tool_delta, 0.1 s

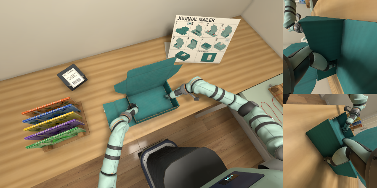R 253 757 293, -7 96 26, -93 3 -37, 4, tips 12 32 103, 17 48 104, 3 49 105. L -3 753 217, -26 70 66, -93 -1 -36, 0, tips 12 -32 104, 18 -42 105, 4 -42 105. Base. Camera 774, 8 93 37, 100 -9 0

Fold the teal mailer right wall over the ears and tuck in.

R502499507496489500496t501510497i500494498m501495498 L502500504500498500500t505471485i497520490m500508496 B500500500
